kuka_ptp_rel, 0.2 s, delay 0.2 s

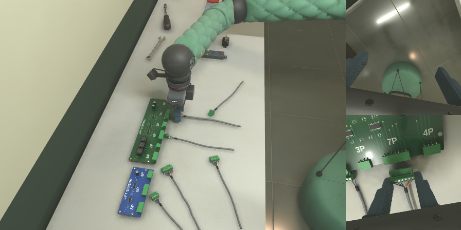R joints 61 59 -55 99 -103 101 -101, 781 -453 827, -1 0 -100, -71 -71 0, 35. L joints 76 38 -58 108 86 -115 66, 733 154 993, 0 0 -100, 0 -100 0, 110. Torso joints 532. Camera 1154 99 1532, -36 -58 -73, -83 56 -2

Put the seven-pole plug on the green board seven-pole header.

R: GRIP(25.0)
